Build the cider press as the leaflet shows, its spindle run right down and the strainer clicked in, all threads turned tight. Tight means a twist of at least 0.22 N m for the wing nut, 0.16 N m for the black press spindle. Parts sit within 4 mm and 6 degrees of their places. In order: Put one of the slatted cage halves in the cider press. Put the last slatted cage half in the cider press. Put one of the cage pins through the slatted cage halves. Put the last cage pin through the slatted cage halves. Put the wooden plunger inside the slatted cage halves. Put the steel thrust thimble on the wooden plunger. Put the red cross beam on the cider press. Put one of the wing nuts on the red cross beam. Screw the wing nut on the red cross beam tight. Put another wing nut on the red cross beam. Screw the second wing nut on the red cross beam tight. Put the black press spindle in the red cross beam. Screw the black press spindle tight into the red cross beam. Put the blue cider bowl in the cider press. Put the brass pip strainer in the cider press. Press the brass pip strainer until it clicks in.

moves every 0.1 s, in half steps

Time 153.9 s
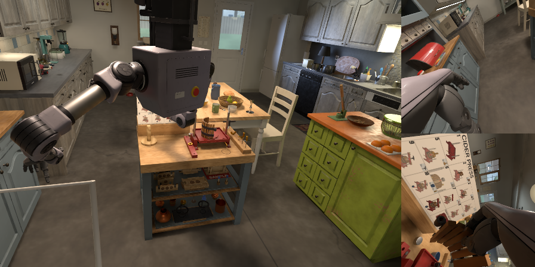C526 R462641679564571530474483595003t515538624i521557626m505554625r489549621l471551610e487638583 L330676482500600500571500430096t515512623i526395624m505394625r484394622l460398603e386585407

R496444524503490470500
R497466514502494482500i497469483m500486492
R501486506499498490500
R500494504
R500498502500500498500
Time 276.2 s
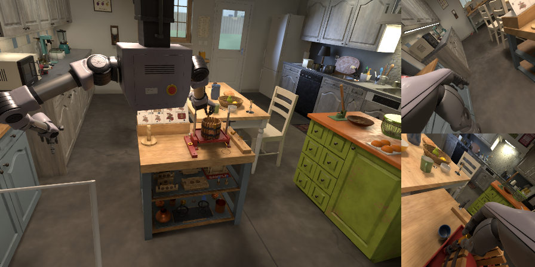C526 R529674706501600500587499550007t515534624i521555626m505557625r488543556l472540551e506619611 L308676545500600500541500409096t515512623i526395624m505394625r484394622l460398603e333585455

R500520498
R500514500
hold
R500502500
hold
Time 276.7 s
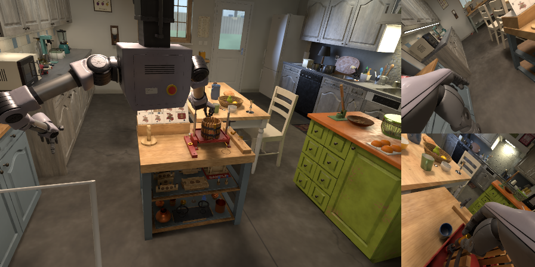C526 R529677706501600500587499550007t515534624i521555626m505557625r488543556l472540551e505619612 L308676545500600500541500409096t515512623i526395624m505394625r484394622l460398603e333585455

hold
hold
R500502500t501509497i500496498m500496498
Rt500501500i500499500m500499500
Rt500499500i500501500m500501500
hold
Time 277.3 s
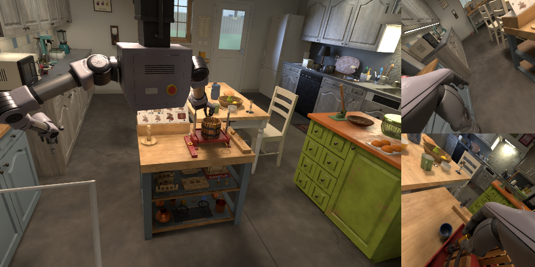C526 R529678706501600500587499550010t515533625i521557626m505559626r488543556l472540551e505619612 L308676545500600500541500409096t515512623i526395624m505394625r484394622l460398603e333585455

R500502500t500499500i500501500m500501500
Ri500501500m500501500
Rt500496500i501505500m500505500
Rt500492499i501510499m500508499r500498505l500499504
Ri501510500m500508500r500499505
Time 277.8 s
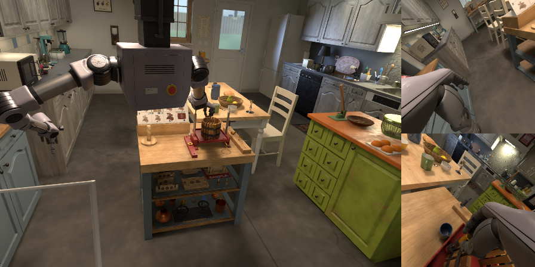C526 R529678706501600500587499550020t515528624i522562626m505564625r488542557l472540551e505619612 L308676545500600500541500409096t515512623i526395624m505394625r484394622l460398603e333585455

Rt500497500r500499505l500499504
Rt500501500i500501500m500501500r500499505l500499504
R500494500t500498501i500503500m500503500r500499505l500499504
R498484500t500494500i501506500m500506500r500499504l500499503
R492468499498496500500t500491500i501509500m500509500l500499502
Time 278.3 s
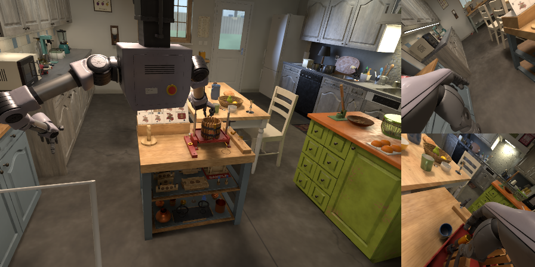C526 R529676706501600500587499550033t515523625i523571626m505571625r489541565l473538558e505619611 L308676545500600500541500409096t515512623i526395624m505394625r484394622l460398603e333585455

R484458497494490503500t500490500i501510500m500510500
R459458494488476503500
R435470488482464506500
R410490482477450508500
R397508477475440508500
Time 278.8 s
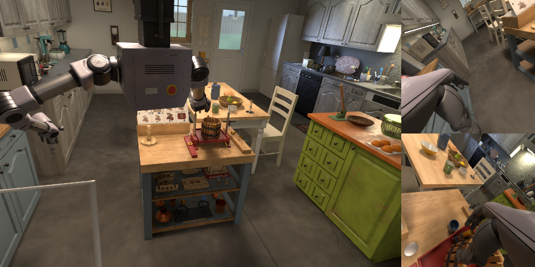C526 R515668703498599488571510570053t514513625i524581626m505581625r489540566l473538559e504621609 L308676545500600500541500409096t515512623i526395624m505394625r484394622l460398603e333585455

R393518476477438508500
R393522474479436510500
R391522472481434510500
R391522472485432511500
R393522470489434511500
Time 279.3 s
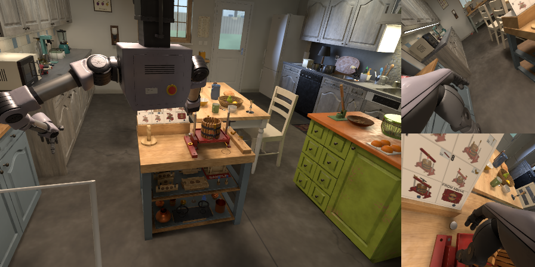C526 R487673695504595470519529594053t514513625i524581626m505581625r489540566l473538559e493624606 L308676545500600500541500409096t515512623i526395624m505394625r484394622l460398603e333585455

R391522468491432513500
R392520466495434513500
R392518464497434514500
R392518462501434514500
R396518461503436516500
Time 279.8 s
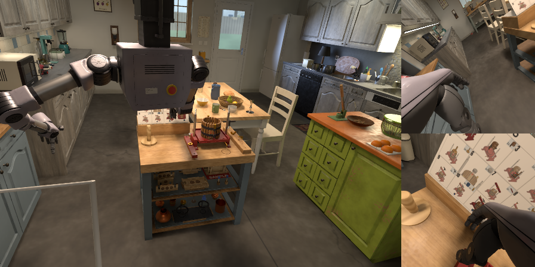C526 R458679686512595471458531585053t514513625i524581626m505581625r489540566l473538559e482626602 L308676545500600500541500409096t515512623i526395624m505394625r484394622l460398603e333585455

R398516459508436517500
R398516459512438517500
R396516457514440519500
R396514457516442519500
R408512460516448517500
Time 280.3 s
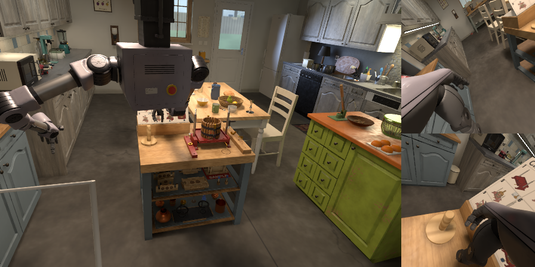C526 R430683676509599488415513551053t514513625i524581626m505581625r489540566l473538559e472627595 L308676545500600500541500409096t515512623i526395624m505394625r484394622l460398603e333585455

R422510465513456515500
R441508473511468513500
R464504483509480509500
R479502490505488506500
R487500495502494504500
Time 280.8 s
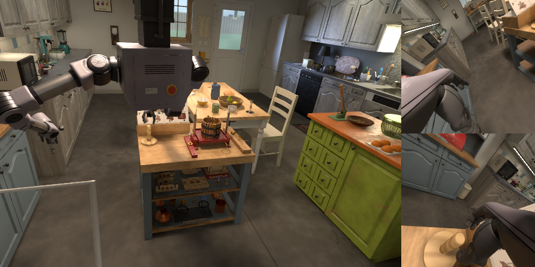C526 R416685670501600499404501527053t514513625i524581626m505581625r489540566l473538559e467627592 L308676545500600500541500409096t515512623i526395624m505394625r484394622l460398603e333585455

R496500498
R500502498
R500502498500500500500
hold
hold
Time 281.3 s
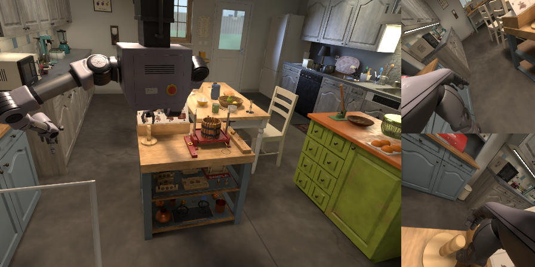C526 R415685670500600500403500526053t514513625i524581626m505581625r489540566l473538559e467627592 L308676545500600500541500409096t515512623i526395624m505394625r484394622l460398603e333585455

hold
R500504500
R500510500
R500522500
R500532500
R500536500
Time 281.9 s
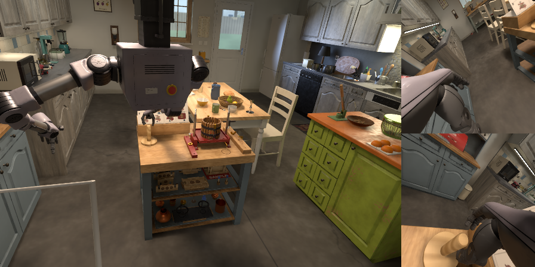C526 R415689670500600500403500526053t514513625i524581626m505581625r489540566l473538559e467626593 L308676545500600500541500409096t515512623i526395624m505394625r484394622l460398603e333585455

R500532500
R500524500
R500514500
R500508500
hold
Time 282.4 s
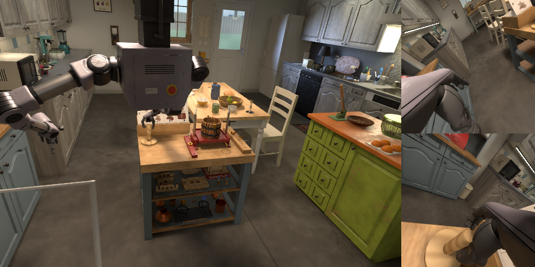C526 R415695670500600500403500526053t514513625i524581626m505581625r489540566l473538559e467626594 L308676545500600500541500409096t515512623i526395624m505394625r484394622l460398603e333585455

hold
R500500500
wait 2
Rt501506500i500497500m500496500
Rt501507500i500495500m500495500
Rt500507500i500495500m500495500
Rt500505500i499494500m500495500
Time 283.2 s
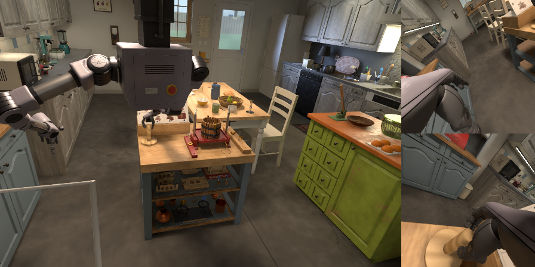C526 R415695670500600500403500526041t515520625i523576626m505576625r489540566l473538559e467626594 L308676545500600500541500409096t515512623i526395624m505394625r484394622l460398603e333585455

Rt500504500i499494500m500495500
Rt500504500i499494500m500495500
Rt500504500i499494500m500495500
Rt500505500i499494500m500495500
Rt500505500i499493500m500495500
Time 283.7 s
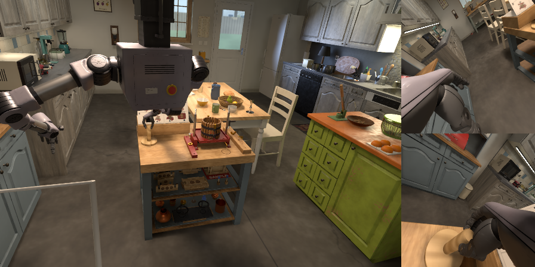C526 R415695670500600500403500526027t515525625i522567626m505567626r489540566l473538559e467626594 L308676545500600500541500409096t515512623i526395624m505394625r484394622l460398603e333585455

Rt500500499i500499500m500495500
Rt501511497i499493498m500496498
Rt503532488i499483494m500487494r500500498l500500498
Rt506548476i498474489m500479489r500500497
Rt508552470i498471487m500476487r500500497l500500497
R500496500t508551471r500500497
R500488500r500500497l500500498
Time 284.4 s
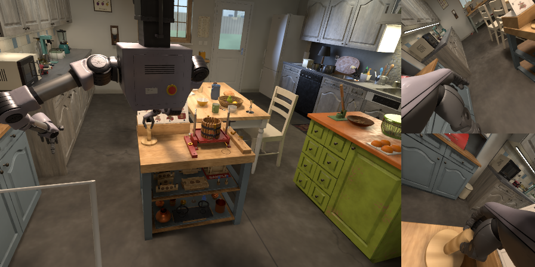C526 R415695670500600500403500526023t514528624i522565626m505566625r489540562l473538556e467626594 L308676545500600500541500409096t515512623i526395624m505394625r484394622l460398603e333585455

R500472502m500475487r500500497l500500498
R502452504t510550471r500500497l500500498
R513434505500504500500
R527422506496508500500r500501497l500501498
R545416510496512500500
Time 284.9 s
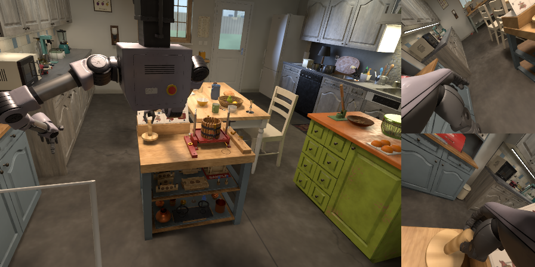C526 R418682670500600499404500528023t513528624i522565626m505566625r488541558l473538553e468628591 L308676545500600500541500409096t515512623i526395624m505394625r484394622l460398603e333585455

R562416514496516500500
R574418513496520500500r500501499l500501499
R576422513496522500500
R577424511498522500500
R580422513500524500500r500501500l500501499
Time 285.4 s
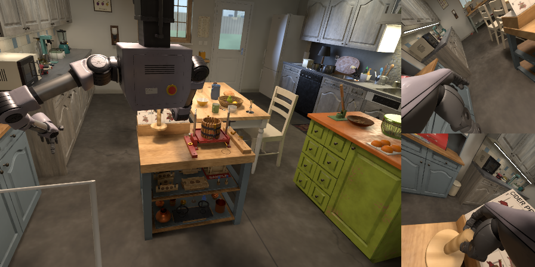C526 R436660673499600497411500545023t513528624i522565626m505566625r488542556l472539552e480632591 L308676545500600500541500409096t515512623i526395624m505394625r484394622l460398603e333585455

R581426511502526500500
R581424511504528502500
R579426511506528501500
R581426511506528501500
R579426509508528503500
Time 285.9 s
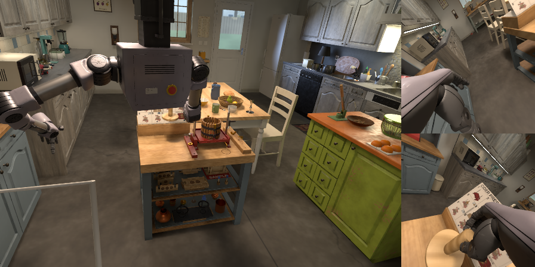C526 R458641676497600502425497566023t513528624i522565626m505566625r488543556l472540551e498633593 L308676545500600500541500409096t515512623i526395624m505394625r484394622l460398603e333585455

R581424509510530503500
R583426508512530503500
R581428509512530503500t511550470
R583430510512532501500
R587434512510532499500
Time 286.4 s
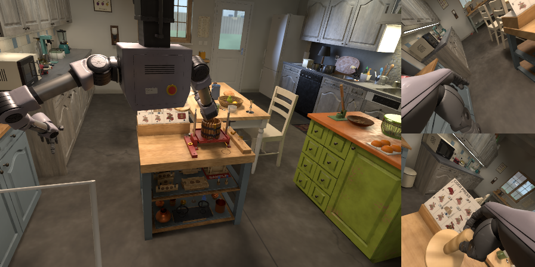C526 R479622678497599514446487583023t516528624i522566626m505565625r488543556l472540551e524627596 L308676545500600500541500409096t515512623i526395624m505394625r484394622l460398603e333585455

R591446512508534497500
R598460513508534495500
R600480513505534491500t506549471i498470487
R602498515499534490500
R600518515493538495500
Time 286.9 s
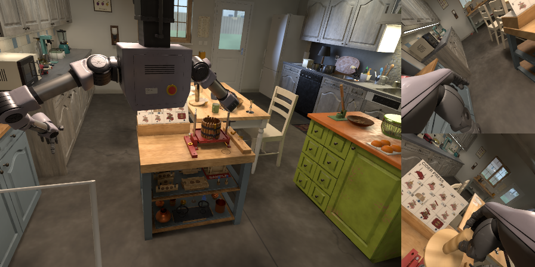C526 R505614682507598517473485595023t517528624i522566626m505565625r488543556l472540551e553609594 L308676545500600500541500409096t515512623i526395624m505394625r484394622l460398603e333585455

R594538513492540499500
R589558510488542505500
R583570508487544509500
R575572505487542513500
R560568502491536513500
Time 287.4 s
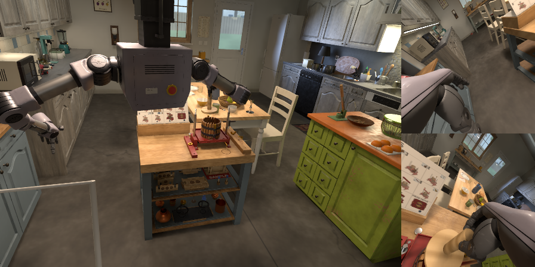C526 R528629684505600504511496599023t517528624i522566626m505565625r488543556l472540551e566597588 L308676545500600500541500409096t515512623i526395624m505394625r484394622l460398603e333585455

R546558502495526511500
R528546501497518506500
R514532501498510502500
R504518500
R502508500500500500500
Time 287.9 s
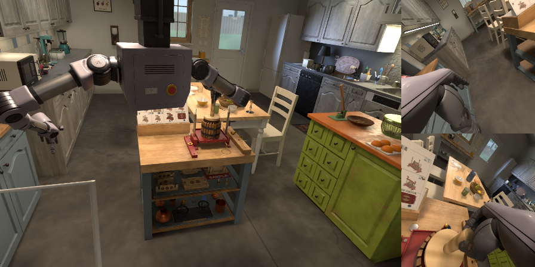C526 R535640684500600500526500597023t517528624i522566626m505565625r488543556l472540551e565601585 L308676545500600500541500409096t515512623i526395624m505394625r484394622l460398603e333585455

hold
R500500502
Rt505549471
hold
R500498500
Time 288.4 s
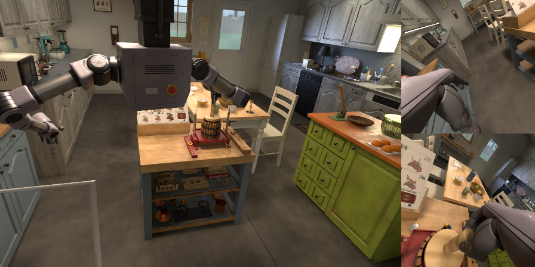C526 R535641684500600500525500597023t514528624i522566626m505566625r488543556l472540551e565601585 L308676545500600500541500409096t515512623i526395624m505394625r484394622l460398603e333585455

hold
hold
hold
R500500500
R500504498
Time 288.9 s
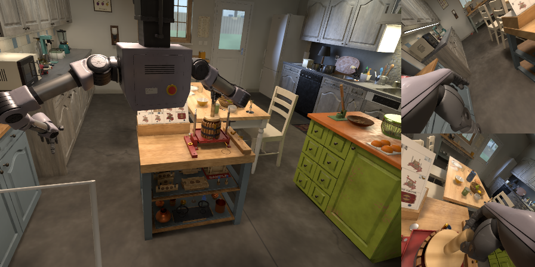C526 R535641684500600500525500597023t513528624i522566626m505566625r488543556l472540551e565601585 L308676545500600500541500409096t515512623i526395624m505394625r484394622l460398603e333585455

R500508498502500500500
R500516500t510549472
R500526500
R498540500
R500552500
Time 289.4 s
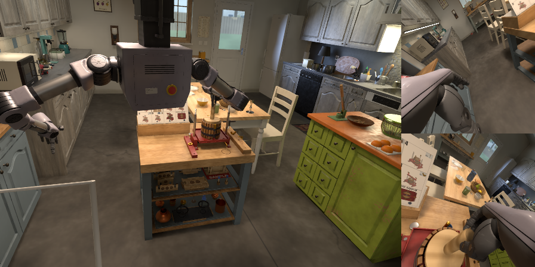C526 R535647683500600501525499597023t514528624i522566626m505566625r488543556l472540551e562607583 L308676545500600500541500409096t515512623i526395624m505394625r484394622l460398603e333585455

R500568500
R500576500
R498578500
R500574500
R500558500
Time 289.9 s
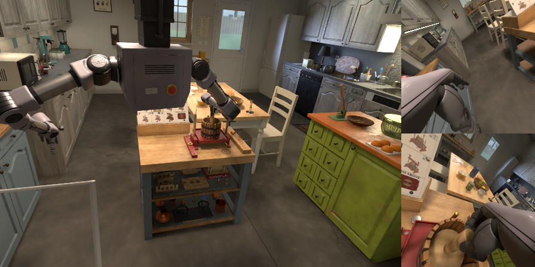C526 R534667683500600501525499597023t514528624i522566626m505566625r488543556l472540551e551620580 L308676545500600500541500409096t515512623i526395624m505394625r484394622l460398603e333585455

R500542500
R500524502
R500512502
R502504502
hold
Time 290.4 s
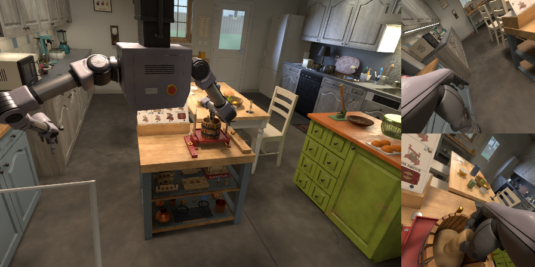C526 R535674683500600501525499597023t514528624i522566626m505566625r488543556l472540551e547624579 L308676545500600500541500409096t515512623i526395624m505394625r484394622l460398603e333585455

hold
R500498500
hold
R500498500
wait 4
R500500500
R500502500
R500504500
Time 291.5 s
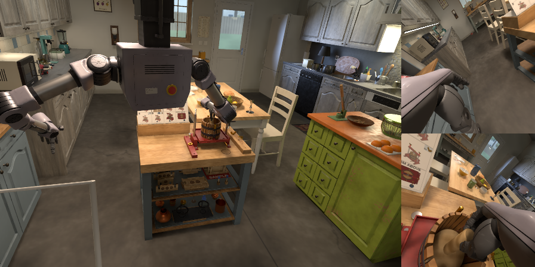C526 R535674683500600501525499597023t514528624i522566626m505566625r488543556l472540551e546624579 L308676545500600500541500409096t515512623i526395624m505394625r484394622l460398603e333585455

R500504500
R500504502
hold
R500500500
R502500500
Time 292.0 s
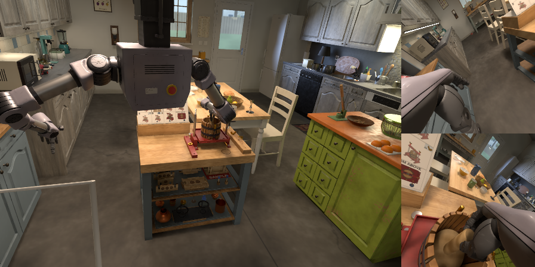C526 R535675683500600501525499597023t514528624i522566626m505566625r488543556l472540551e546624578 L308676545500600500541500409096t515512623i526395624m505394625r484394622l460398603e333585455

hold
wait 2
R500502500t505528490i499484495m500486494
Rt500499500i500499500m500499500
Ri500501500m500501500
hold
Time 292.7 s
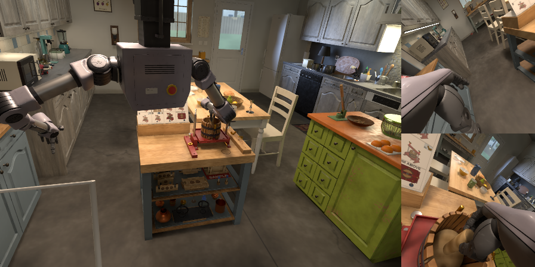C526 R535675683500600501525499597027t514525624i522567626m505567625r488543556l472540551e546624578 L308676545500600500541500409096t515512623i526395624m505394625r484394622l460398603e333585455

Rt500501500i500501500m500501500
Rt500500499
Rt500496500i500504500m500504500
Rt501492499i501508499m500509499r500498504l500499504
Rt501491500i501510499m500512499r500499505l501497505
Rt500493500m500508500r500499505l501498506
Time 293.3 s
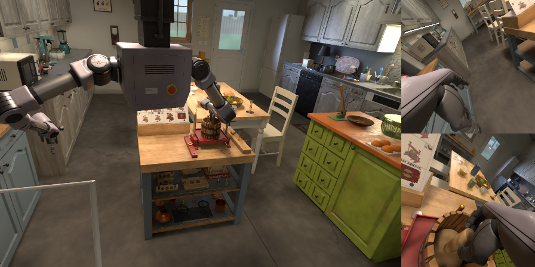C526 R535676683500600501525499597043t515518624i523576625m505577625r488541559l473539554e546625578 L308676545500600500541500409096t515512623i526395624m505394625r484394622l460398603e333585455

Rt500497501i500503500m500503501r500499505l500499504
R500496500t500498500i500502500m500501500r500499505l500500503
R500490500t500495500i500505500m500504500
R500476500l500500501
R498458498498498500500m500502500
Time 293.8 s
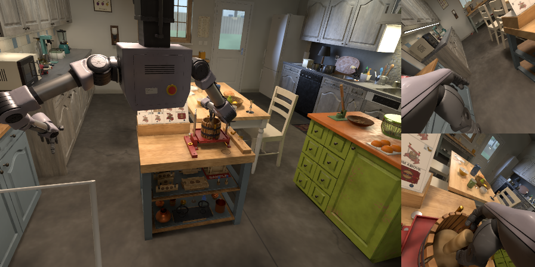C526 R535673683500600501525499597057t515511624i524583625m505583625r489541566l473538559e547624578 L308676545500600500541500409096t515512623i526395624m505394625r484394622l460398603e333585455

R499446492492490499500
R498444482482476498500
R495452468472462497500
R494470456462448498500
R493484444456436502500
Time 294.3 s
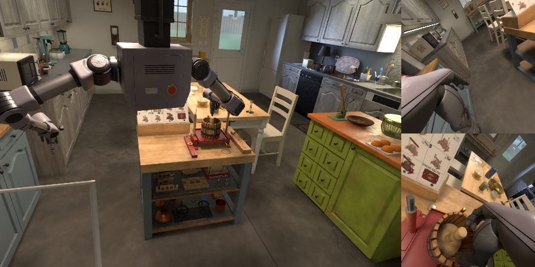C526 R534661676505598482500518598058t515510624i524583625m505584625r489541566l473538559e559611582 L308676545500600500541500409096t515512623i526395624m505394625r484394622l460398603e333585455

R492492438457432508500
R492496432459428512500
R491498425462424520500
R493496424466426525500
R495496428470434525500
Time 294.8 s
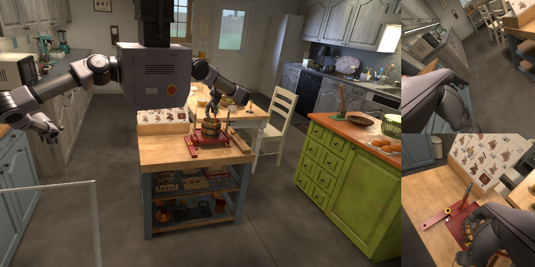C526 R532660657515589456439543567058t515510624i524583625m505584625r489541566l473538559e566598586 L308676545500600500541500409096t515512623i526395624m505394625r484394622l460398603e333585455

R495496444478452522500
R495498466487472515500
R501500484493486509500
hold
R498500498
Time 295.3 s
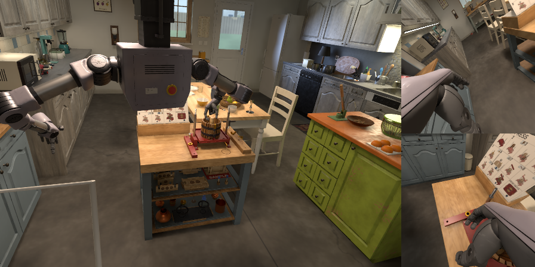C526 R531659648517585450420541544058t515510624i524583625m505584625r489541566l473538559e567596587 L308676545500600500541500409096t515512623i526395624m505394625r484394622l460398603e333585455

hold
hold
B501498501
B506494504
B512487509
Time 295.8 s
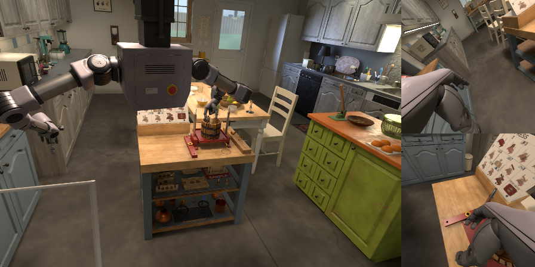C526 R531659649517585450420541544058t515510624i524583625m505584625r489541566l473538559e568596588 L308676545500600500541500409096t515512623i526395624m505394625r484394622l460398603e334585456

B520480515
R502498504 B527473520
B533468524
B539462528
B542459530
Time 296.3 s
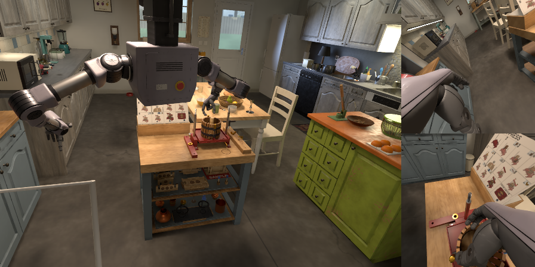C526 R528659675520585452417541538058t515510624i524583625m505584625r489541566l473538559e569596617 L314676554500600500548500412096t515512623i526395624m505394625r484394622l460398603e346585466

B545456533
B548453535
B550452536
B551451537
B550453536
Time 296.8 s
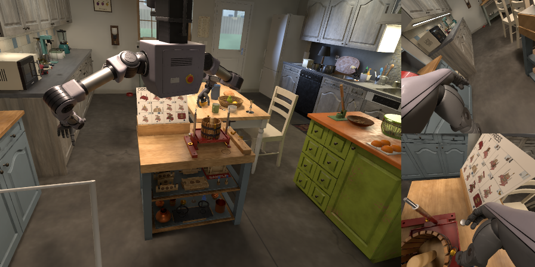C526 R518659718527585455413541527058t515510624i524583625m505584625r489541566l473538559e566596665 L321676571500600500559500419096t515512623i526395624m505394625r484394622l460398603e365585487

B547455534
B545457532
B540460529
B536465526
B529471521
